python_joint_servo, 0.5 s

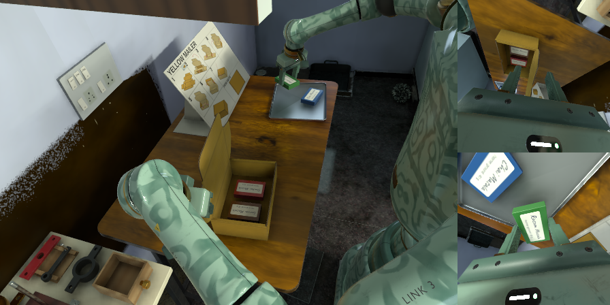R joints 62 67 -72 79 91 -77 75, 504 -520 77, 17 -14 -98, 62 79 0, 55. L joints 63 43 -45 87 120 -108 -16, 547 223 216, 6 -47 -88, 99 11 0, 50. Torso joints 320. Base. Camera 295 527 730, 32 -64 -70, -93 -33 -13
right.servo_j([1.091, 1.165, -1.261, 1.373, 1.581, -1.339, 1.309])
right.gripper.move(0.055)
left.servo_j([1.107, 0.746, -0.785, 1.517, 2.094, -1.890, -0.271])
left.gripper.move(0.050)
torso.move(0.320)
base.move(0.000, 0.000, 0.000)

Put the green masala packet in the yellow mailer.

right.servo_j([1.205, 1.138, -1.331, 1.672, 1.591, -1.524, 1.561])
right.gripper.move(0.054)
left.servo_j([1.111, 0.748, -0.786, 1.519, 2.097, -1.892, -0.268])
torso.move(0.318)
